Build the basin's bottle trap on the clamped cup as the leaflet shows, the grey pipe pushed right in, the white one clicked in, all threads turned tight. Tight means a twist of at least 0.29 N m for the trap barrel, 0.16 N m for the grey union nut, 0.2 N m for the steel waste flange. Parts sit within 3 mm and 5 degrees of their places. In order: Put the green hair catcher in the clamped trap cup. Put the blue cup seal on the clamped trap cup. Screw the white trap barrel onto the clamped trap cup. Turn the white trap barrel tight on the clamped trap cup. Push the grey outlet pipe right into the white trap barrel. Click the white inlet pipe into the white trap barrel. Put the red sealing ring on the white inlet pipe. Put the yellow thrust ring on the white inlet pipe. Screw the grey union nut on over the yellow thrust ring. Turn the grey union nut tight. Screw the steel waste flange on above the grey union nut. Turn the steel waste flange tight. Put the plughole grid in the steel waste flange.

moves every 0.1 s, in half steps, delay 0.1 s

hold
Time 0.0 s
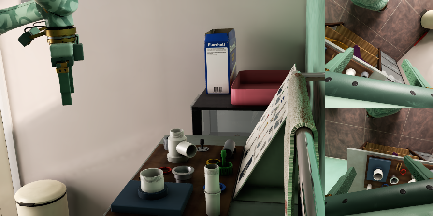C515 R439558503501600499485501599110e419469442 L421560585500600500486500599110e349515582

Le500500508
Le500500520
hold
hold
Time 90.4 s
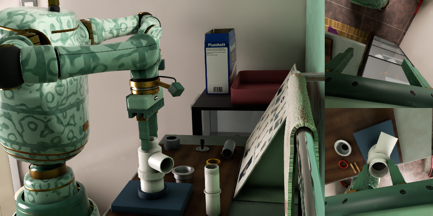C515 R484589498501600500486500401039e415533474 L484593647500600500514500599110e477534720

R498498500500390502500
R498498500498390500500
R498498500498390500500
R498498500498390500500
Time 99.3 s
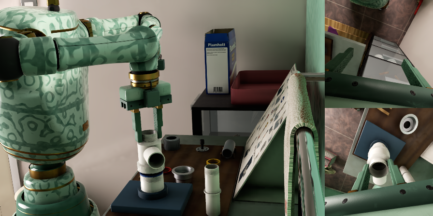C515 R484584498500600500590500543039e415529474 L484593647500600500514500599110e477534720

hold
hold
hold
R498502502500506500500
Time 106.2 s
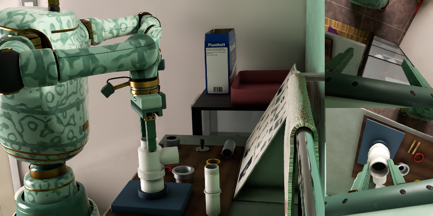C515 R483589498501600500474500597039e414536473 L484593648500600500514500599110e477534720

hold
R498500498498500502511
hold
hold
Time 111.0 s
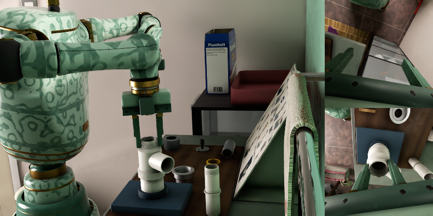C515 R484589498500600500600500497039e415530474 L484593647500600500514500599110e477534720

R500500498500620500500
R500500498500618500500
R500500498500616498500e500500500
R500500498500618498500
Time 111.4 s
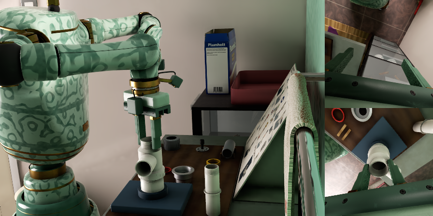C515 R484589498500600500561500421039e415532474 L484593648500600500514500599110e477534720

R500500498500616498500
R500500498500618498500
R500500498498616498500
R500500498498616498500
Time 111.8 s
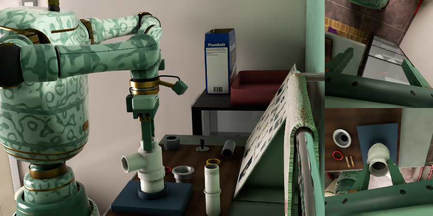C515 R484589498500600500469500405039e415533474 L484593648500600500514500599110e477534720

R500500498498618498500
R500500498498618498500e500500500
R500500498498616498500
R500500498498618498500
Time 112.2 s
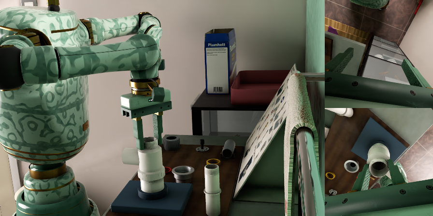C515 R484589498500600500412500452039e415534474 L484593648500600500514500599110e477534720

R500500498498618498500
R500500496498616500500
R498500496498618500500
R498500496498618500500
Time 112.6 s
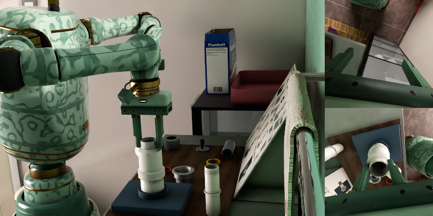C515 R484589498500600500407500536039e415535474 L484593648500600500514500599110e477534720

R498500498498616500500e502498500
R498500498498610500500
R498500498498586500500
R498500498498558500500
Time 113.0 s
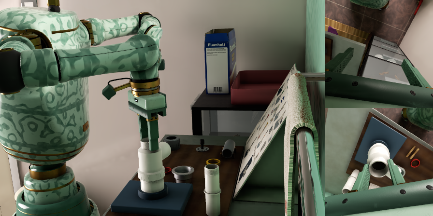C515 R484589498500600500463500593039e415536474 L484593648500600500514500599110e477534720

R498500498498528500500
hold
hold
R498500498498500500510
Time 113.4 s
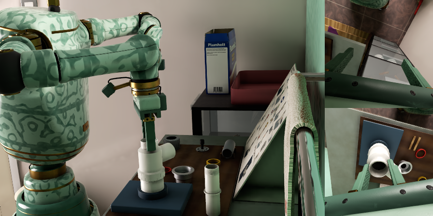C515 R484589498501600500481500598039e415536473 L484593647500600500514500599110e477534720

hold
hold
hold
R500498500500496500500
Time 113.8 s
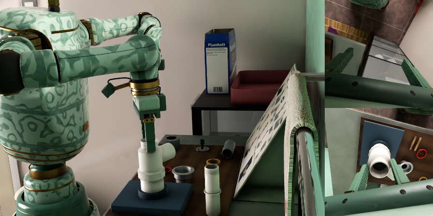C515 R483589497500600500481501598049e415536473 L484593647500600500514500599110e477534720

R500498500500480500500
R500498500500460500500
R500500500500430500500
R498500500500402500500
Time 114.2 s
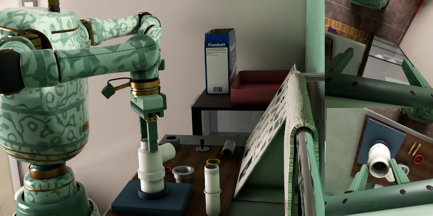C515 R484589497500600500461500592049e415536474 L484593647500600500514500599110e477534720

R498498500500386500500
R500498500498382500500
R500500500498384500500
R500500500500384502500e500488500
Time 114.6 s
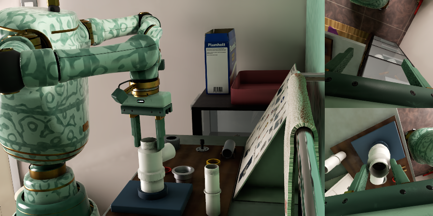C515 R484589497501600499406501533049e415536474 L484593647500600500514500599110e477534720

R498498500500384502500
R498498502500382500500
R498500502500384500500
R500500500500382500500
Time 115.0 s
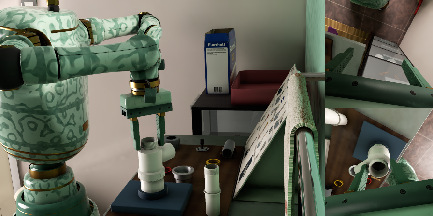C515 R484589498500600500413500450049e415534474 L484593647500600500514500599110e477534720

R500498500500382500500
R500498500500384500500
R498498500500384500500
R498500500500384500500e500490500
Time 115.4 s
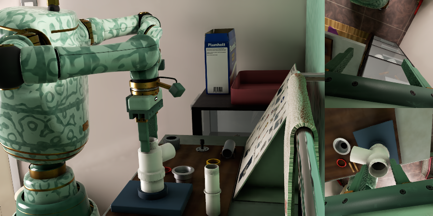C515 R484589498500600500482500402049e415533474 L484593647500600500514500599110e477534720

R498500500500384500500
R500498500500384500500
R500498500500382502500
R500498500500384500500
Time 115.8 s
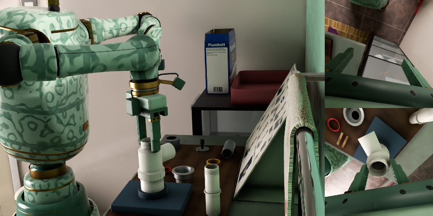C515 R484589497500600500563500422049e415532474 L484593647500600500514500599110e477534720

R500500502500384500500
R498500500500382500500
R498500500500382500500e502486500
R498498500500384500500
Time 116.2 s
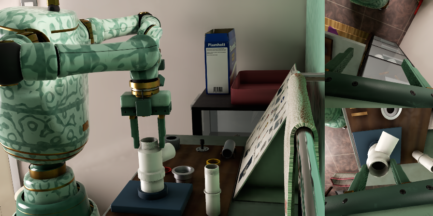C515 R484589497500600500600500497049e415531474 L484593647500600500514500599110e477534720

R500498500500384500500
R500500500500390502500
R500500500498414500500
R498498500500442500500
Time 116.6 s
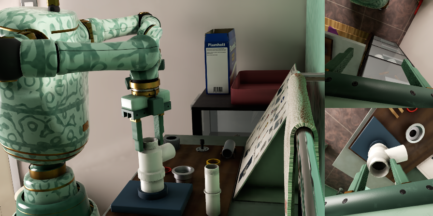C515 R484589497500600500570500571049e415530474 L484593647500600500514500599110e477534720

R498498500500472500500
R500498500500492500481
hold
hold
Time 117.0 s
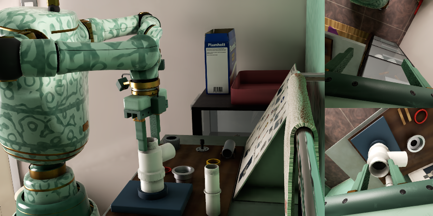C515 R484589498500600500556500583039e415529474 L484593647500600500514500599110e477534720

hold
R498500500500504500500
R498500500500520500500
R498500500500542500500
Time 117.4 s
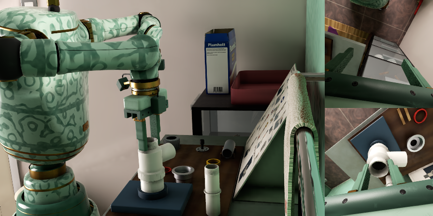C515 R484589498500600500558500581039e415529474 L484593647500600500514500599110e477534720

R498500500500574500500
R498500500500600500500
R498500500500614500500
R498500500500618500500
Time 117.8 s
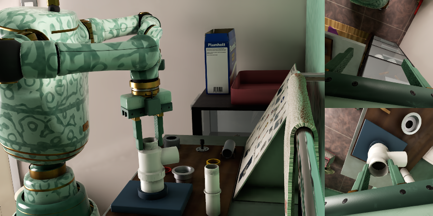C515 R484589498500600500594500535039e415530474 L484593647500600500514500599110e477534720

R498500500500618500500
R498500500500618500500e500502500
R500500500500620498500
R500500500500620498500
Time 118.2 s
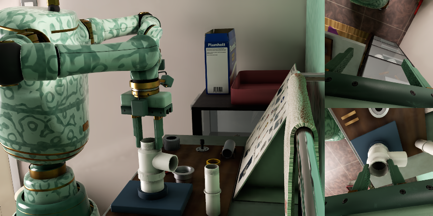C515 R484590498500600500586500450039e415532474 L484593647500600500514500599110e477534720

R500500498500618498500
R500500498500620498500
R500500498498620498500e502500500
R500500498498618498500
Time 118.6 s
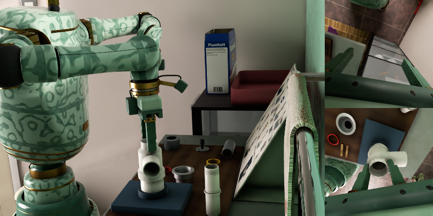C515 R484590498500600500516500401039e415533474 L484593648500600500514500599110e477534720

R500500498498618498500
R500500498498620498500
R500500498498620498500
R500500498498618500500
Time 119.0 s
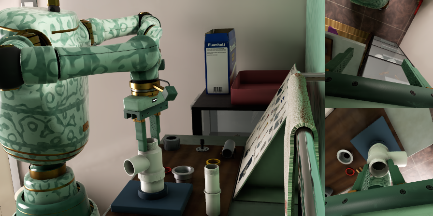C515 R484590498500600500434500425039e415534474 L484593648500600500514500599110e477534720

R500500498498618500500e500500500
R500500496498618500500
R500500496498620500500
R500500496498620500500
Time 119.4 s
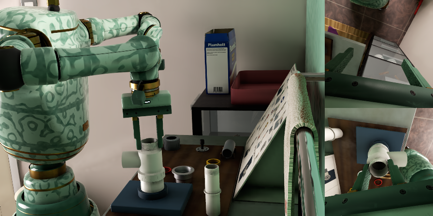C515 R484590498500600500401500513039e415535474 L484593648500600500514500599110e477534720

R498500496498620500500
R498500496498620500500
R498500496498618500500
R498500496498612500500e502498500
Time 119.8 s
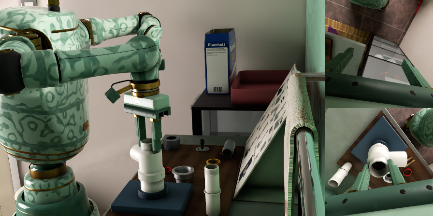C515 R484590498500600500439500579039e415536474 L484593648500600500514500599110e477534720

R498500498498588500500
R498500498498560500500
R498500498498528500500
R498500498498510500500
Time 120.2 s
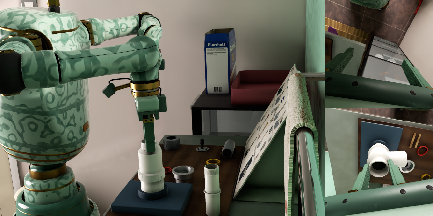C515 R484590498500600500492500600039e415536473 L484593647500600500514500599110e477534720

hold
hold
R498500498498498500530
hold
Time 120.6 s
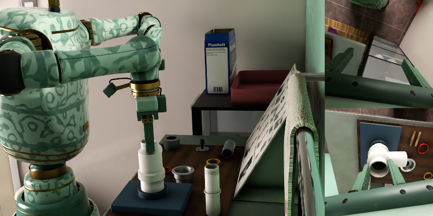C515 R484590498500600500493500600040e415536474 L484593647500600500514500599110e477534720

hold
hold
R500498500500496500500
R500498500500482500500
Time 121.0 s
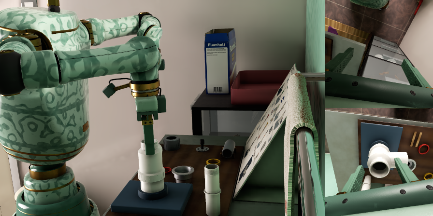C515 R484590498500600499492501600069e415536474 L484593647500600500514500599110e477534720

R498500500500462500500
R498500500500430500500
R500498500500402500500
R500498500500390502500
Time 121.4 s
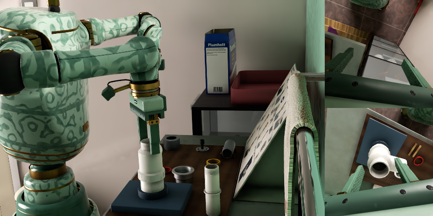C515 R484590497501600499455501589069e415536473 L484593647500600500514500599110e477534720

R498500500500386502500
R498500500500386500500
R500498500500384500500e500488500
R500498500500384500500
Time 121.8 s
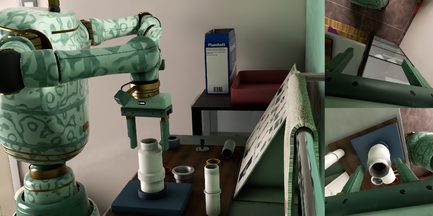C515 R484590497500600500403500526069e415536474 L484593647500600500514500599110e477534720

R500498502500386500500
R498500500500386500500
R498500500500384500500
R498500500500384500500
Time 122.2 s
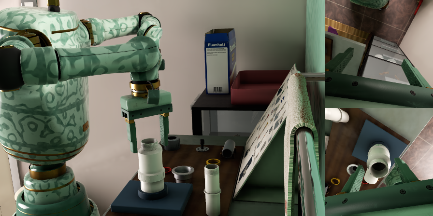C515 R484590497500600500417500445069e415534474 L484593647500600500514500599110e477534720

R500498500500386500500
R500498500500386500500
R500498500500384500500e500488500
R498500502500384500500
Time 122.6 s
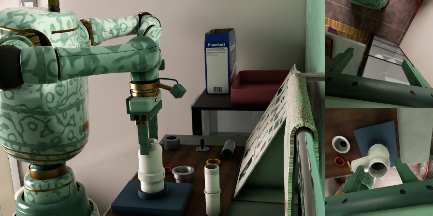C515 R484590497500600500497500400069e415533474 L484593647500600500514500599110e477534720

R500498500500384500500
R498500500500384500500
R500500500500388500500
R500506500500398500500
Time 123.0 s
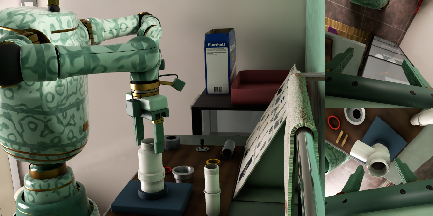C515 R484590497500600500566500425069e415532474 L484593647500600500514500599110e477534720

R500514500500414500500
R498530500500446500500
R498542500500476500500
R498538500
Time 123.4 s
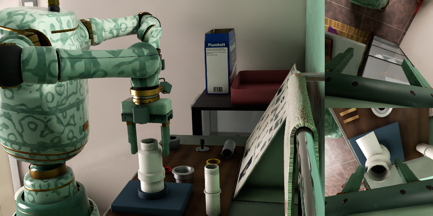C515 R484595497500600500595500468069e415533474 L484593647500600500514500599110e477534720

R498526500
R498512500500500500500
R500502500500500500472
hold
